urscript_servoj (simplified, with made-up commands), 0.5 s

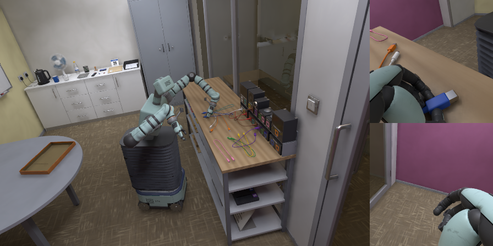R joints 135 129 -80 131 -152 128 -110, 423 -480 242, 52 5 -85, 10 -99 0, 37, tips 12 5 95, 13 73 96, 5 37 62. L joints 131 65 -137 93 -165 -72 -58, 489 193 -1, -47 -2 -88, -5 100 0, 6, tips 15 -25 91, 15 -50 92, 5 -37 63. Torso joints 95. Base. Camera 681 -1646 1013, -18 85 -49, 98 13 -13
right: servoj([2.3555, 2.2561, -1.3923, 2.2897, -2.6533, 2.2289, -1.9269])
right: rq_move(137)
right: set_thumb([0.012, 0.005, 0.095])
right: set_index([0.013, 0.073, 0.096])
right: set_middle([0.005, 0.037, 0.062])
left: servoj([2.2921, 1.1355, -2.3918, 1.6229, -2.8861, -1.2620, -1.0039])
left: rq_move(237)
left: set_thumb([0.015, -0.025, 0.091])
left: set_index([0.015, -0.050, 0.092])
left: set_middle([0.005, -0.037, 0.063])
set_torso([0.095])
set_base([0.000, 0.000, 0.0000])

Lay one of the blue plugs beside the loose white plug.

right: set_thumb([0.013, 0.005, 0.096])
right: set_index([0.013, 0.074, 0.096])
right: set_middle([0.005, 0.036, 0.062])
left: servoj([2.3007, 1.1394, -2.3937, 1.6243, -2.8843, -1.2691, -0.9973])
left: rq_move(255)
left: set_thumb([0.018, -0.049, 0.075])
left: set_index([0.021, -0.028, 0.074])
left: set_middle([0.005, -0.037, 0.058])
set_base([0.000, 0.000, -0.0004])
